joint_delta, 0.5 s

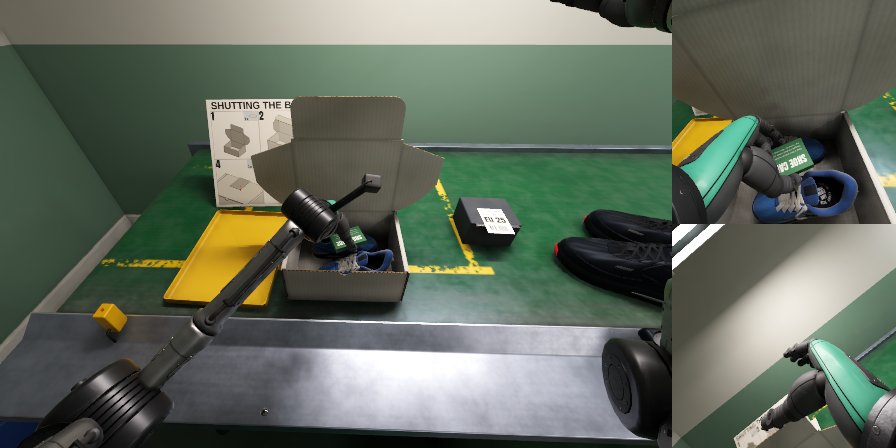R joints 49 24 -1 133 29 -75 90, 515 -166 529, 64 76 -9, 76 -61 24, 95, tips 15 -8 124, 21 102 125, 4 103 125, -12 102 122, -28 102 104. L joints 39 12 -40 102 7 -81 72, 567 -4 97, 15 -41 -90, -94 -35 0, 32, tips 16 -15 124, 15 -78 125, 7 -45 62, -10 -43 56, -22 -42 51. Torso joints 253. Base. Head 2 35. Camera 139 3 513, 75 3 -66, 3 -100 0

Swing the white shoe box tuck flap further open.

R574541359433467482388479t500511500i500487500m500489500r500489500l500488505 L560525583597585372470506t499506500i500493500m500502507r500501504l501503504 B500500500
